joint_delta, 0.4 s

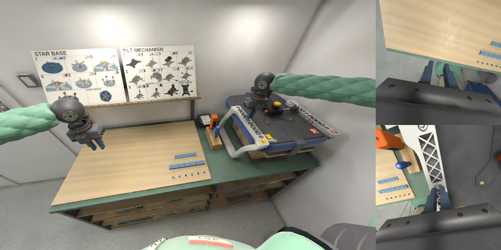R joints 106 70 -114 116 91 -80 41, 667 -421 1068, 0 0 -100, 6 -100 0, 10. L joints 84 78 -90 134 85 -87 60, 535 370 1060, 0 0 -100, 6 -100 0, 26. Torso joints 768. Base. Head -6 43. Camera 143 -8 1532, 72 -7 -69, -10 -100 0

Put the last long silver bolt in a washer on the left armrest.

R495499499500496504501491 B500500500
